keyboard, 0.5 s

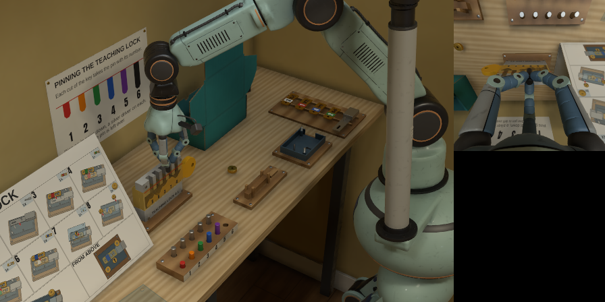R -138 922 1291, 1 100 -1, -90 0 -43, 6, tips 0 -10 146, 9 5 146, -11 6 146. Base. Camera 1101, 0 57 82, 100 0 0

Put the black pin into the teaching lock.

> a29 f7 w11 z5 index -1 -1 -1 middle 1 -1 -1
